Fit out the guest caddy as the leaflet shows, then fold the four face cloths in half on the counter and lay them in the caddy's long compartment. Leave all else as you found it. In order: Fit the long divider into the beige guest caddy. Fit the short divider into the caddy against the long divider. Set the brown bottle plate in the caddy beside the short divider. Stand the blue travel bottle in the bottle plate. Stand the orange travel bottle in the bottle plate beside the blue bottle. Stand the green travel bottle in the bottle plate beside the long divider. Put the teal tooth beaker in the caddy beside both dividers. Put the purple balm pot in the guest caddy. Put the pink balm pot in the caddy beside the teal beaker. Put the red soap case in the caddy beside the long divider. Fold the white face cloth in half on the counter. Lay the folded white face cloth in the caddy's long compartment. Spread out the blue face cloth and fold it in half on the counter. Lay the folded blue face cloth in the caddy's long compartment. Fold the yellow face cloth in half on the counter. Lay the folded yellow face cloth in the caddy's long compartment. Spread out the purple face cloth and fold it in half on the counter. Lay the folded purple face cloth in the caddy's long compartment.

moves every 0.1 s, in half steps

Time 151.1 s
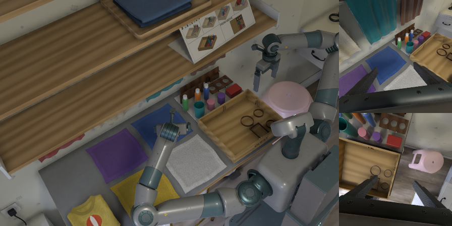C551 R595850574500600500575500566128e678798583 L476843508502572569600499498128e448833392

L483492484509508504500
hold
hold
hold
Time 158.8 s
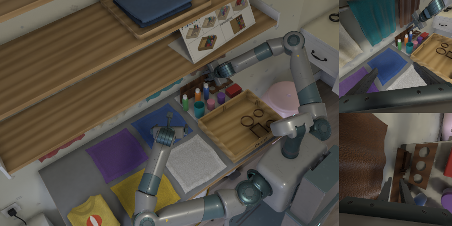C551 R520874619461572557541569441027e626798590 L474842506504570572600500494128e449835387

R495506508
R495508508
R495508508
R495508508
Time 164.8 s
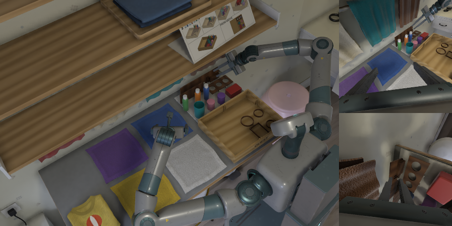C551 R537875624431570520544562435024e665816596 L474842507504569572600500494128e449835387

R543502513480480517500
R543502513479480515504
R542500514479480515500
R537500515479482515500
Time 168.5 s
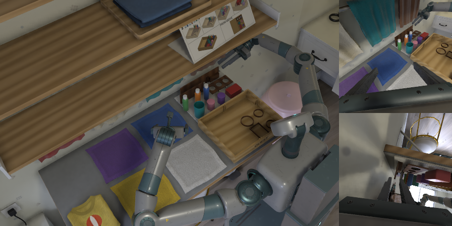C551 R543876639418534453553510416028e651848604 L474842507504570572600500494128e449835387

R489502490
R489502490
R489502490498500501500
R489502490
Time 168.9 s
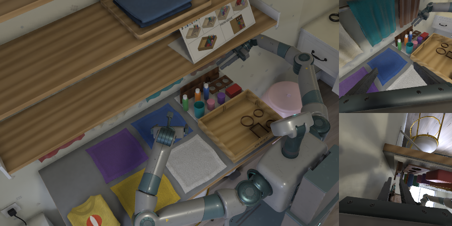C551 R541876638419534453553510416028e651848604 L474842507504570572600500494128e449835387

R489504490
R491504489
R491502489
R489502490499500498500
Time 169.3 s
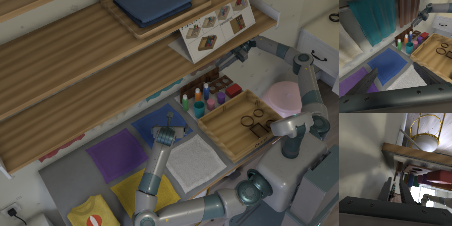C551 R539877637418534453553510416028e651849604 L474842507504570572600500494128e449835387

R489502490
R489504490
R489502490
R490502492
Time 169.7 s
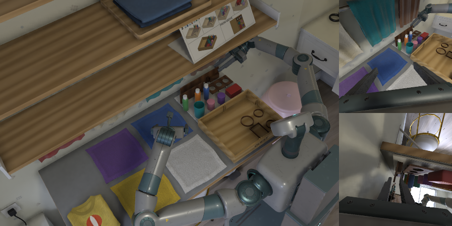C551 R537878636419534453553509415028e650849604 L474842507504570572600500494128e449835387

R490502492500498500500
R490504492
R489502490
R489502490
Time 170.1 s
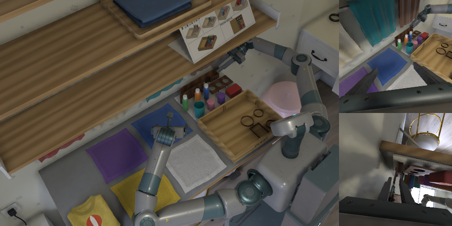C551 R535879634419534452553509416028e648849604 L474842507504570572600500494128e449835387

R491502489
R490502492
R490502492499500498500
R489502490
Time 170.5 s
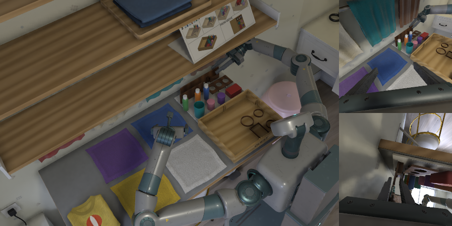C551 R533880633419534452553508416028e647850604 L474842507504570572600500494128e449835387

R489502490
R489502490
R489502490
R492502491498500501500
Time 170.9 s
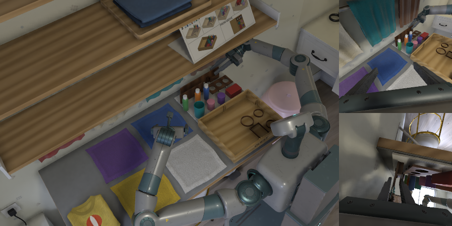C551 R531881632420535452554508416028e646850604 L474842507504570572600500494128e449835387

R493502493
hold
hold
hold
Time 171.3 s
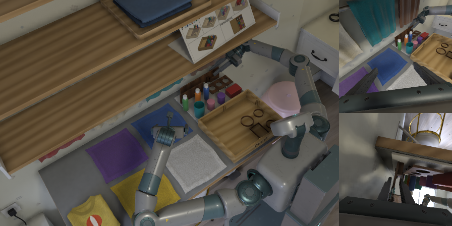C551 R530881631419534452554507416028e646851604 L474842507504570572600500494128e449835387

R502498499502500499497
R500498500502498499500
R500498500500498500497
hold
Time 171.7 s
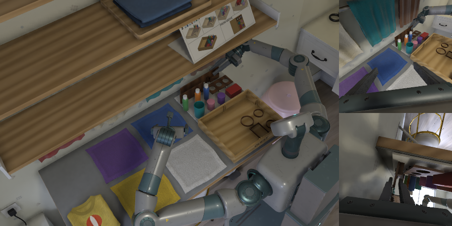C551 R530881631420535451554508416022e645850605 L474841507504570572600500494128e449835387

R501498497500500500497
hold
R503498498501500502497
hold
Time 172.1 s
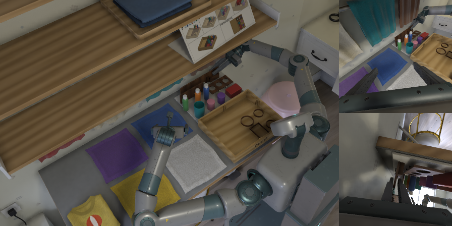C551 R530881631420534451554508416016e645851605 L474842507504570572600500494128e449835387

R502498499500500500497
hold
R501498497500500500497
hold
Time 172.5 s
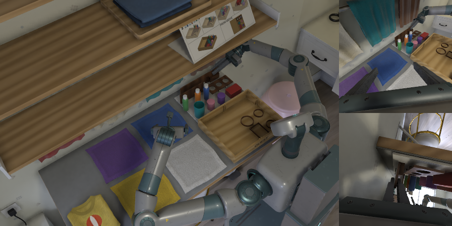C551 R530881631420534451554508416010e645851605 L474842507504570572600500494128e449835387

R502498496500500500497
hold
R502498499
R502494499502502499500
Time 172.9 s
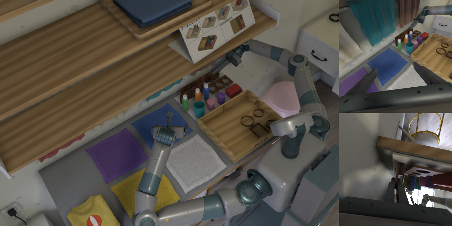C551 R530881631420534450555507417007e644851605 L474842507504570572600500494128e449835387

R502490499503502498497
R503486501505504497500e500478500 Le499500503
R501482502506504494500e500478500
R502482503506504494507e503480498
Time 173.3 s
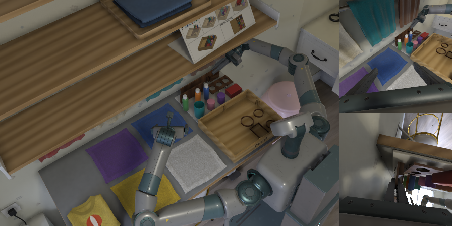C551 R530880631422537450556508417006e644848605 L474842507504570572600500494128e449835387

R501484502504504495500e502482499 Le499500503
R501486502505504497500
R501486502505504497500
R501484502504504495500
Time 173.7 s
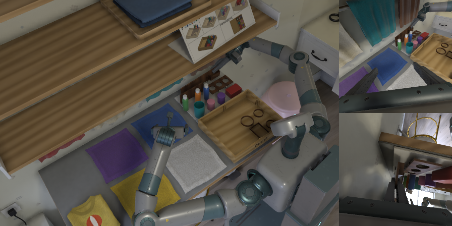C551 R530878631423541452556508417006e644845604 L474842507504570572600500494128e450835387

R503482501504504495500
R502484499505504497500
R503484498505504497500
R505484497505502497500
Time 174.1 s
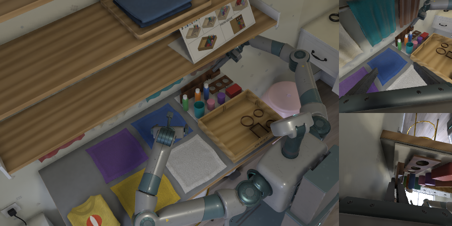C551 R531875631424545453556508417006e645841604 L474841507504570572600500494128e450835387

R507486496503502498500
R506486494503502498500
R506488494
R504492495502502499500
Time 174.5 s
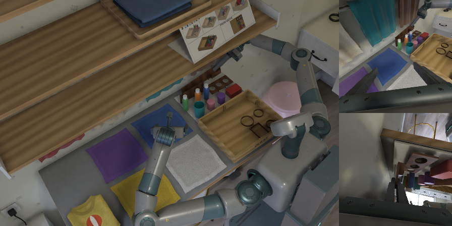C551 R531873630425548455555508417006e646839604 L474842507504570572600500494128e449835387

hold
hold
hold
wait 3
R502496499500500500490
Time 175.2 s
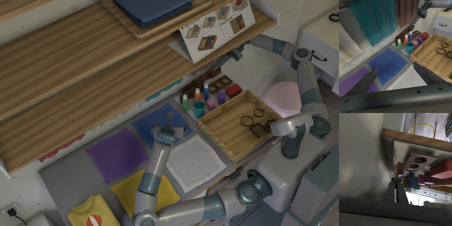C551 R532873630425548455555509417006e647839604 L474842507504570572600500494128e449835387

hold
hold
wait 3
R502498499499502503500
R506498501497502507500
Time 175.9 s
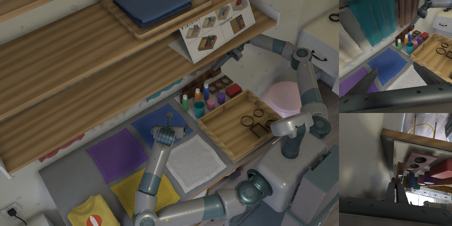C551 R532873630425548455555508417006e646839604 L474842507504570572600500494128e449835387

R509500504495502508500
R513500506495502510500
R513500506495502510500
R511498507495502510500
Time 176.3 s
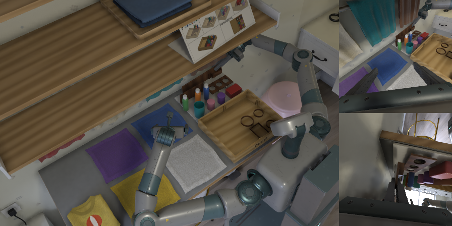C551 R533874631423543454554508417006e648842604 L474842507504570572600500494128e450835387

R510498505495502510500
R510500505495502510500
R513500506495502510500
R513498506496500509500
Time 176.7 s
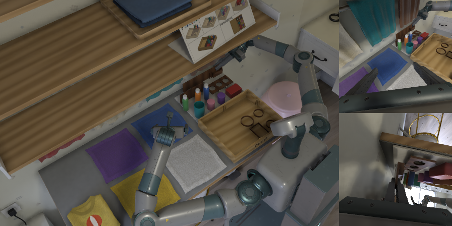C551 R535874633420537453553509416006e650845604 L474842507504570572600500494128e450835387

R514500503498498508500
R513496502499498510500
R513498502499500510500
R514498503499500510500
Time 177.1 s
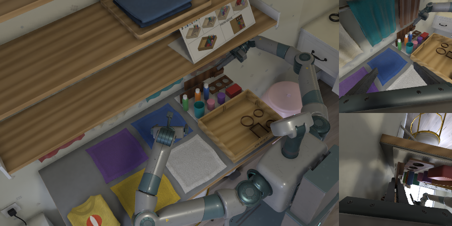C551 R537874633418532452553511416006e651847604 L474842507504570572600500494128e449835387

R512498504498500508500
hold
hold
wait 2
R503496498504500502500
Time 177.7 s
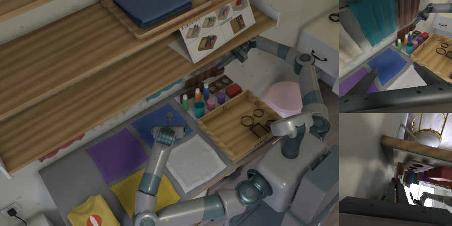C551 R538874634417530452553512416006e652849604 L474842507504570572600500494128e449835387

R504496495508498505500
R506494494512498509500
R505494492517498513500
R506494491523500514500
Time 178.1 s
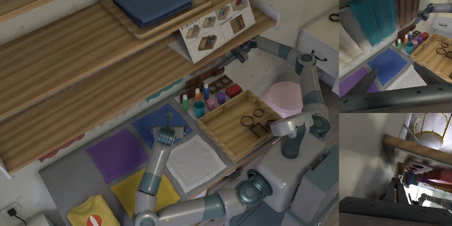C551 R539874634417530453553519418006e654849604 L474842507504570572600500494128e449835387

R508494490527500517500
R511492491527500517500
R510492489528498518500
R508492490528498518500e527502495
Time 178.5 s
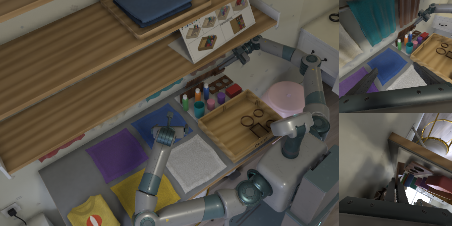C551 R540873633414529457551535421006e661851603 L474841507504570572600500494128e449835387

R507492489529498517500e526502493
R509486485529500517500
R512478478528500515500
R514466470528498518500
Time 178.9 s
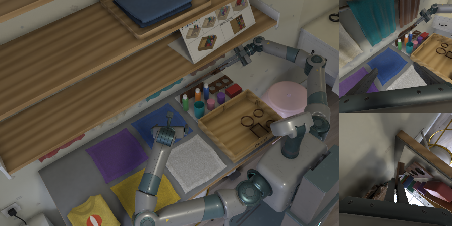C551 R541872630411527462546555430006e667851601 L474842507504570572600500494128e450835387

R515458463528498518500
R515452456525498518500
R516450453520500514500
R516450450
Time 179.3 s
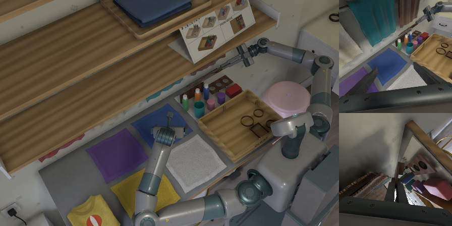C551 R543865625409524465541568439006e676850599 L474841507504570572600500494128e449835387

R515452448504498502500
R516452446497498499500
R516450446495498496500
R518452445493500497500
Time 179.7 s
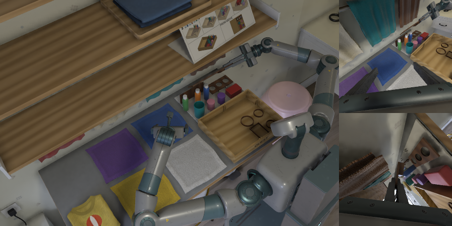C551 R546857615409524466541570441006e682847597 L474842507504570572600500494128e449835387

R518454445492500495500e523472488
R519466444486500492500
R521474443480498486500
R521482443476498484500
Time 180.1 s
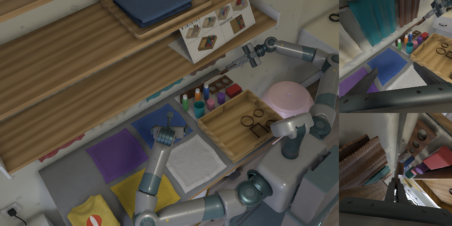C551 R549850606410526464544563436006e687843594 L474842507504570572600500494128e449835387

R521486443473498483500
R524490443472500482500
R524490443472500482500
R524490443472500482500
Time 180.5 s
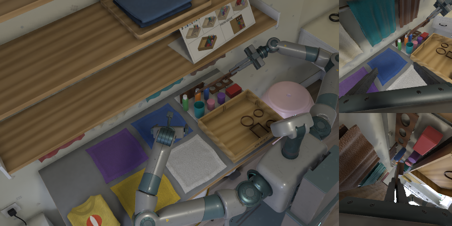C551 R553849596414530459550547427006e690841592 L474841507504570572600500494128e449835387

R523492441472498482500
R525500442473498483500
R529510440475498482500
R532520441476500484500
